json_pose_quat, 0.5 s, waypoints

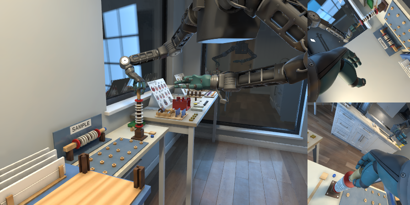R 349 -441 321, 0 -1 -100, -79 62 -1, 34, tips 15 23 124, 23 71 125, 6 72 125, -10 40 66. L 188 42 430, 97 23 -2, -23 97 -1, 45, tips 15 -17 124, 24 -77 126, 7 -77 125, -10 -40 66. Base. Camera 414 939 557, -12 -97 -22, -99 12 0
{"right": {"position": [0.349, -0.441, 0.321], "rotation": [0.000, -0.436, 0.900, -0.004], "gripper": 0.034, "thumb": [0.015, 0.023, 0.124], "index": [0.023, 0.071, 0.125], "middle": [0.006, 0.072, 0.125], "ring": [-0.010, 0.040, 0.066]}, "left": {"position": [0.188, 0.042, 0.430], "rotation": [0.696, -0.084, 0.709, 0.077], "gripper": 0.045, "thumb": [0.015, -0.017, 0.124], "index": [0.024, -0.077, 0.126], "middle": [0.007, -0.077, 0.125], "ring": [-0.010, -0.040, 0.066]}, "base": [0.000, 0.000, 0.000]}

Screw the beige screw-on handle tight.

{"right": {"position": [0.349, -0.441, 0.319], "rotation": [0.000, -0.436, 0.900, -0.005], "gripper": 0.022, "thumb": [0.015, 0.032, 0.124], "index": [0.023, 0.062, 0.125], "middle": [0.007, 0.063, 0.125], "ring": [-0.010, 0.040, 0.065]}}
